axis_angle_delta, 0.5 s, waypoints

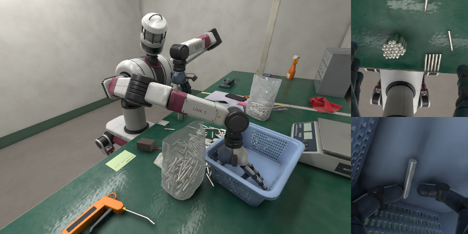R 845 -294 5, 13 -17 -98, 92 39 6, 16, tips 0 -18 128, 23 103 129, 0 17 131, -23 102 129. L 459 -24 152, 0 0 -100, 0 -100 0, 126, tips 0 76 145, 23 -74 147, 0 -74 147, -23 -74 147. Camera 913 -722 492, -50 72 -49, 83 56 -3

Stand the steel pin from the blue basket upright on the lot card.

right position: 0.0 0.0 -0.2; gripper: 0.8; thumb: 0.0 0.4 0.1; index: 0.0 -0.1 0.1; middle: 0.0 -0.5 0.0; ring: 0.0 0.0 0.0
left position: 0.1 -0.1 -0.1; rotation: 0.20 -0.48 -0.86 0.1
